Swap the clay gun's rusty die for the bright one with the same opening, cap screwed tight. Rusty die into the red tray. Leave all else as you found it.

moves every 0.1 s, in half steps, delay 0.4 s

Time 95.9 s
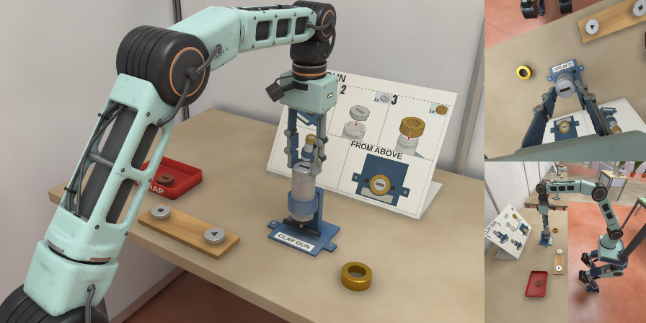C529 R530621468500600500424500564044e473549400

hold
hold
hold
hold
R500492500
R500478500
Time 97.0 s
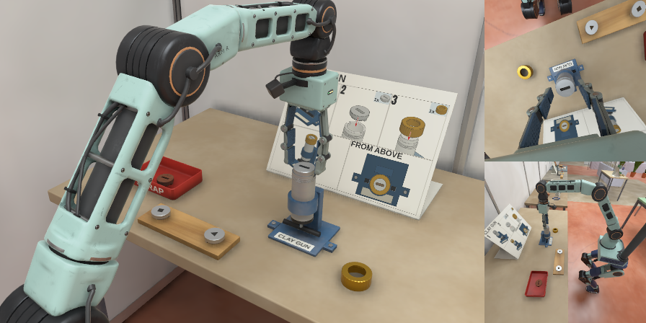C529 R530620468500600500424500564061e473549400

R560514409501452502500
R562530408500450500500
R557552415499448498500
R546574432499448498500
R533594452500450500500
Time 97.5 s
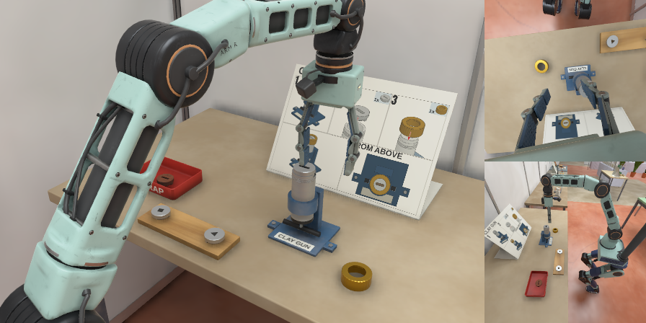C529 R540613451500600501409500542076e475546392

R519602471500450500500
R507598486499450498500
R502584496499448498500
R500566500500450500500
R500548500500456500500
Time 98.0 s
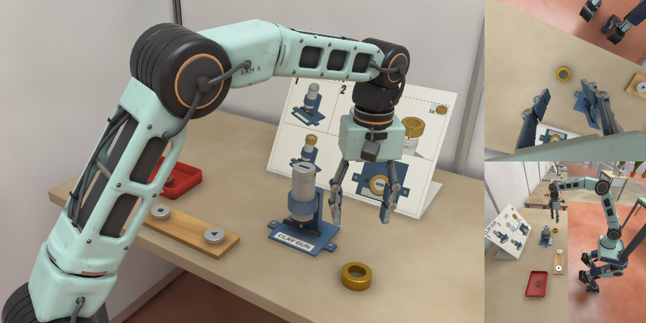C529 R552630433500600501400500499076e481545383

R500530500502468499500
R500516500502482499500
hold
hold
R500500500
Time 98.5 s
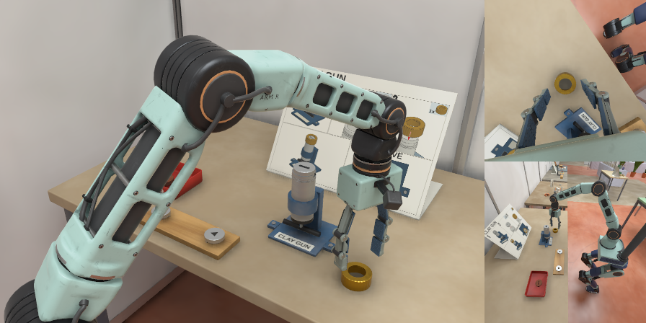C529 R553651431499600500412499453076e487549383

hold
R500508500
R498520501
R498532501
R500538500
R500534500
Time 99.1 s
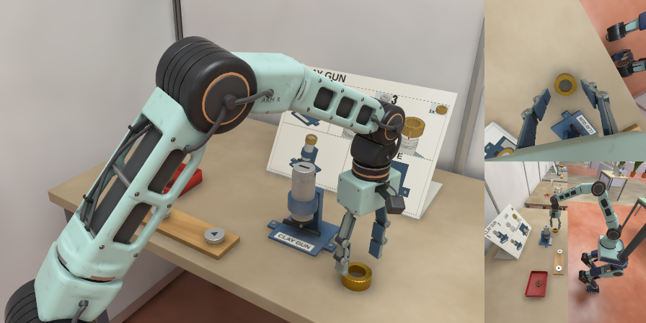C529 R553653431500600500416500446076e488549383

R500524500
R500514500
hold
hold
R500500500500500500460
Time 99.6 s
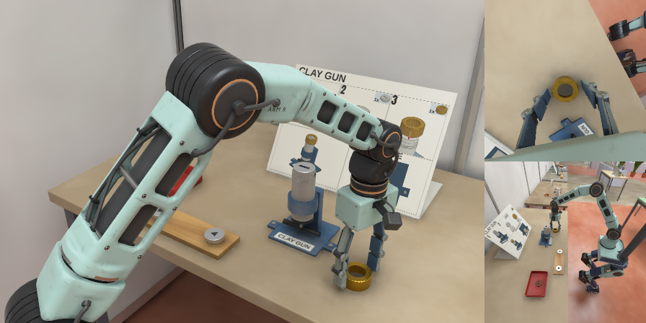C529 R553662431500600500416500446076e490551384

R500500500500500500460
R500500500500500500460
R500500500500500500460
R500500500500500500490
R500500500500500500490
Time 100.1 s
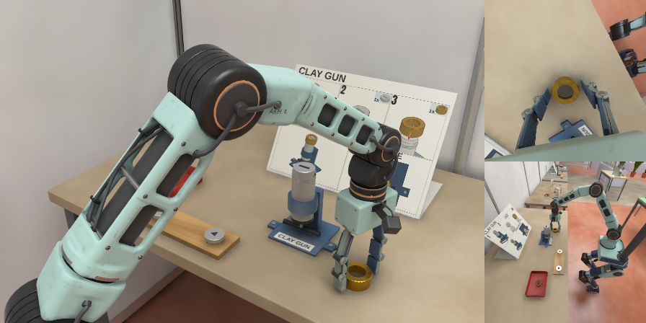C529 R553663431500600500416500446072e491552384

R500500500500500500490
hold
hold
hold
hold
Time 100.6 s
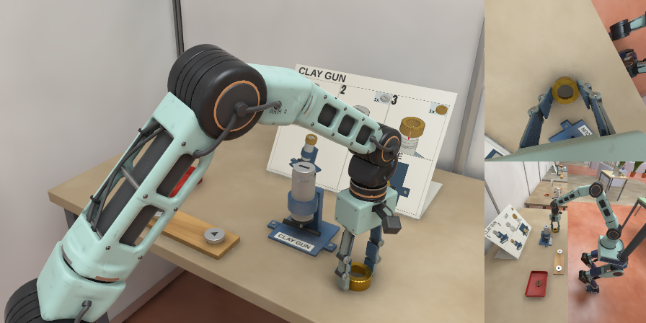C529 R553663431500600500416500446058e491552384

R500482500
R500460500500496500500
R500426500500482500500
R501398502500466500500
R498380501500442500500
R499376503500420500500
R493374512498412501500
R481380526498412501500
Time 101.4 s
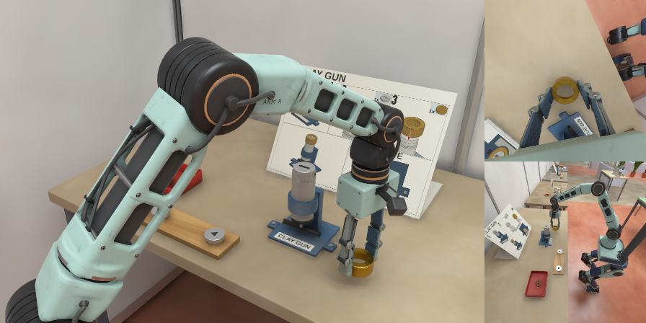C529 R553651431500600500421500438058e488549383

R465398553500408500500
R452422576500410500500
R439456594498410501500
R435480602501410502500
R439498594501412502500
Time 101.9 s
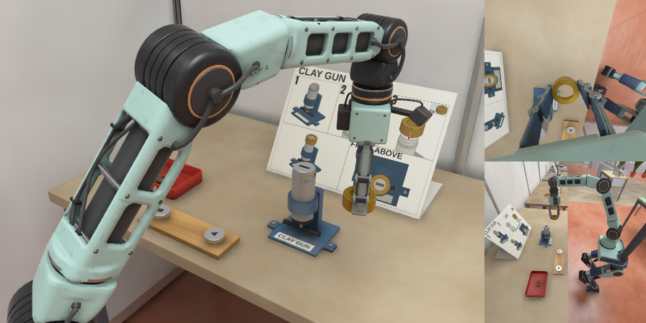C529 R551620434500600500478500402058e483545378

R447508580501418502500
R463526557501442502500
R480538535502472499500
R491536515503490501500
R496522505
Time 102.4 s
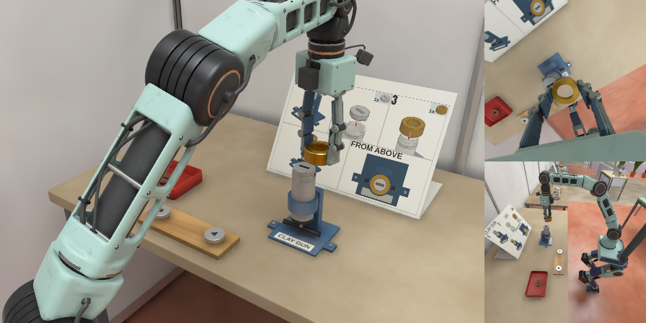C529 R534609461500600499566499425058e484549388

R500510500500500500500
hold
hold
R501500497
hold
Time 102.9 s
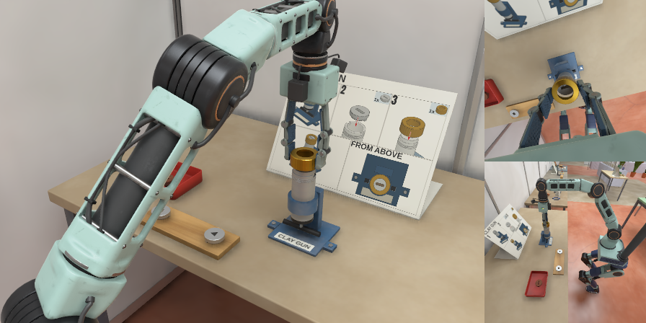C529 R530617468500600500580500440058e485552392

hold
R500502500
R500506500
R500508500
R500508500
R500510500
